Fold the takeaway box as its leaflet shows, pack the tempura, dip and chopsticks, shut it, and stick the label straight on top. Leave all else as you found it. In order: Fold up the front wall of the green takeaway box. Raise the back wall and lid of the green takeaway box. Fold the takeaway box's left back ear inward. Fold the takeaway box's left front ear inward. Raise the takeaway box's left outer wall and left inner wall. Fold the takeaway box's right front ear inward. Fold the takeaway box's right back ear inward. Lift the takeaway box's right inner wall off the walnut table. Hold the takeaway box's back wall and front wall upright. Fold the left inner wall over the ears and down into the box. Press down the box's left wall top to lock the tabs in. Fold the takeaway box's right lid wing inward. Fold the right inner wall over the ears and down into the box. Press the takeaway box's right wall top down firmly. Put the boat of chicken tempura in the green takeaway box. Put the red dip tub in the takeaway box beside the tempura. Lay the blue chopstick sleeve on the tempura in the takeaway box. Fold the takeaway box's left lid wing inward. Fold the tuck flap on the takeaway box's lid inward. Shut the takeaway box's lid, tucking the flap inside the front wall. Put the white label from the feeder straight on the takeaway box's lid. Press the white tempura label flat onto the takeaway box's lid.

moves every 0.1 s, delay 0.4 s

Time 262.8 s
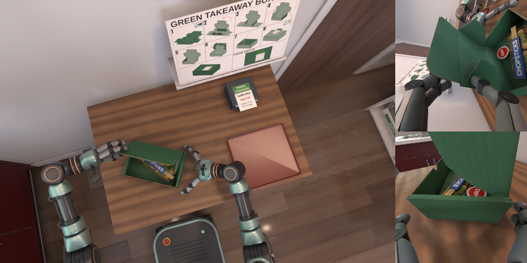C577 R483777273415552509511500599126t500404631i512595633m488595633e553753190 L432733288590525536483596476036t500527646i512473647m488475647e403735192

Li500504499
Li500504499
hold
L500498498
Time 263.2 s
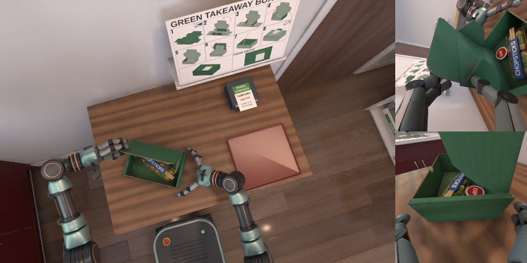C577 R483776271417552520523500597126t500404631i512595633m488595633e554754183 L432733289590527535482595474036t500527646i512473647m488475647e403734194

L500498498i500505498
hold
hold
R497499499500501500500t500501501i500499501m500499501 L500499498t500497499
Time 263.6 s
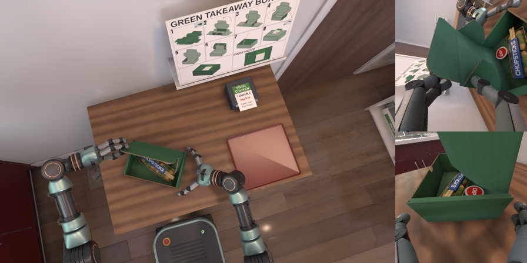C577 R483776271417552520523500597126t500404631i512595633m488595633e554754183 L432733289590527535482595474036t500527646i512473647m488475647e403734194

R493499499500502500500t500506504i500495503m500495503 Li500505499
R491499499500502500500t500502501i500498501m500498501
R492499499500502500500t500508505i500494504m500493504
R495499499t500501501i500499501m500499501
R499499499500501500500t500506504i500495503m500495503
Rt500497498i500501498m500502498 Li500506499
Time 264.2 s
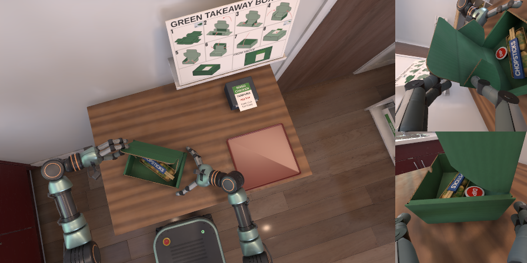C577 R481776271417552521524500597126t500405632i512594634m488594634e552755183 L432733289590527535482595474036t500527645i512474647m488475647e403734194

R500499499t500500501i500498501m500496503
Rt500508506m500490507 Li500506498
Ri500501499
Rt500504503i500500501m500497502
